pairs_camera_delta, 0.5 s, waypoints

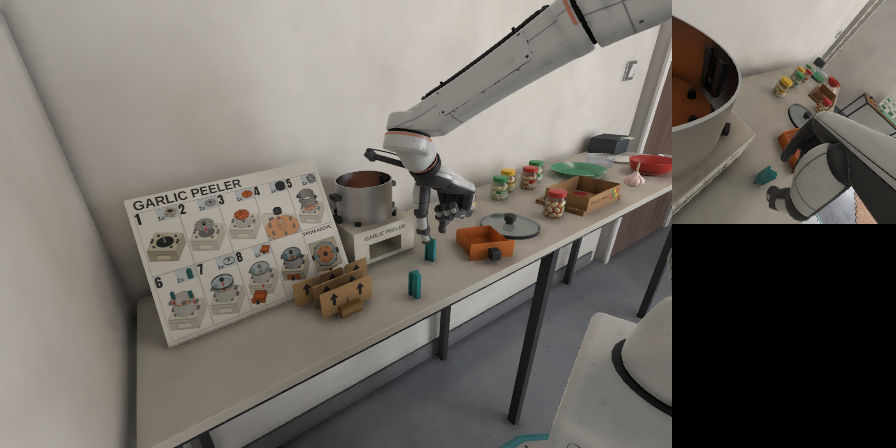R 242 17 803, 9 91 41, 75 -33 58, 28, tips 22 32 176, 22 102 178, 9 62 105, -14 57 94, -30 55 85. Base. Camera 463, -8 -90 -42

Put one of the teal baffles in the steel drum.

position x=+1 y=+22 z=+12 rotation rx=+0.6 ry=-0.4 rz=+0.1 grip=-5 thumb thumb_x=+0 thumb_y=+5 thumb_z=+0 index index_x=+0 index_y=-4 index_z=+0 middle middle_x=+0 middle_y=+0 middle_z=+0 ring ring_x=+0 ring_y=+0 ring_z=+0 little little_x=+1 little_y=+0 little_z=-1 | base forward=+0 left=+0 turn_left=+0.0
